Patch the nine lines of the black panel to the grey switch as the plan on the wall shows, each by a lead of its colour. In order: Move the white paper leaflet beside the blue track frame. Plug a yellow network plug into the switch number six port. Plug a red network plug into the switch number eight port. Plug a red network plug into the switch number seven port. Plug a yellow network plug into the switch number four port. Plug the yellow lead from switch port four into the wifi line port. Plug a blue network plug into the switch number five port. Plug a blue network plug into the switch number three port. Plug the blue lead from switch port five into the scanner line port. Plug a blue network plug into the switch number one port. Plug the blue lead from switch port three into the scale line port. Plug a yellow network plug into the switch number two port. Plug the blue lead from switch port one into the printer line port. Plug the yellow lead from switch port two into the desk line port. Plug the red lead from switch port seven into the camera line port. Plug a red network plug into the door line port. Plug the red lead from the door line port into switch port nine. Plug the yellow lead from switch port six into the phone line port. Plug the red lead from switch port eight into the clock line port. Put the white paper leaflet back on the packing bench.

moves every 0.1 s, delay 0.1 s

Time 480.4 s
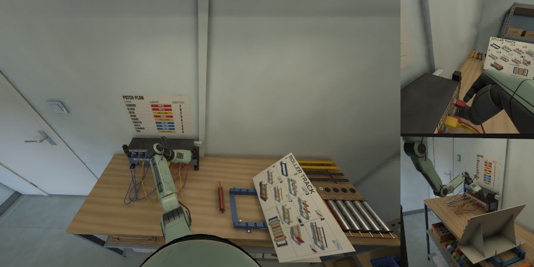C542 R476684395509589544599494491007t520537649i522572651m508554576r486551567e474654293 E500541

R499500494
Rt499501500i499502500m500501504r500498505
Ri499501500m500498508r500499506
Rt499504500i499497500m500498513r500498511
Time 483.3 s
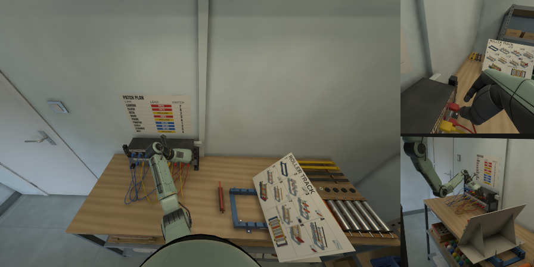C542 R478678393509589544599494491007t519538649i521575650m508552590r487549580e475655291 E500541

R536496497498501502500t500496500i499504500
R544498496498502502500t500492500i499508500
R549497495497502502500t500494500i499506500
R550498494497501502500
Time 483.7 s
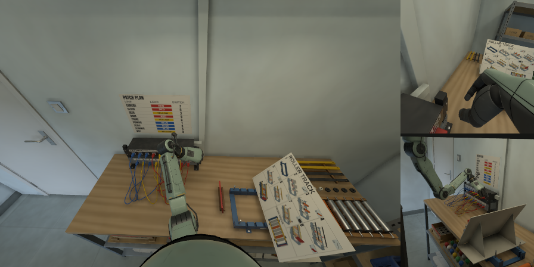C542 R494676391507591541599497489014t519533649i520579650m508553590r487549580e481657290 E500541

R550498494498501502500
R546498493498501502500
R542499493
R532499495499501501500
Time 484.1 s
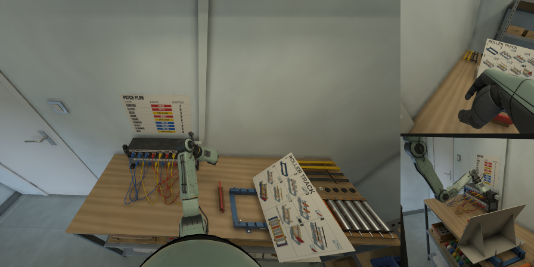C542 R515675388504593538599501488016t519531648i520581650m508553590r487549580e490659289 E500541

R521498497
R510499498
R503500499
hold
